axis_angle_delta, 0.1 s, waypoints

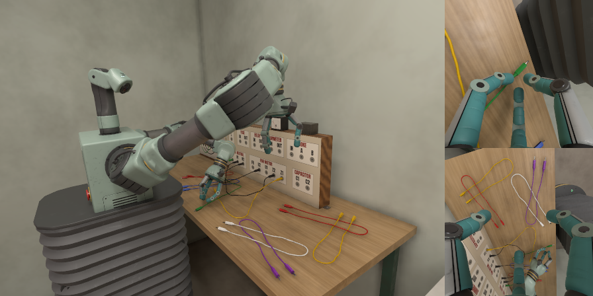R 448 -338 1151, 5 -5 -100, -74 67 -7, 95, tips 0 -56 146, 48 28 147, -47 28 147. L 362 27 865, -62 -13 -78, -76 -16 63, 19, tips 0 17 147, 15 -9 147, -15 -9 147. Base. Camera -70 -883 1330, 49 84 -24, 85 -52 -6

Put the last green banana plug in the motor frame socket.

right position: 0.0 0.0 0.0; rotation: -0.68 0.35 0.64 0.3; gripper: 9.6; thumb: 0.0 0.0 0.0; index: 0.0 0.0 0.0; middle: -0.1 0.0 0.0
left position: -1.0 -0.2 -0.6; gripper: 1.8; index: 0.0 0.0 0.0; middle: 0.0 0.0 0.1
base: 0.0 0.0 0.0
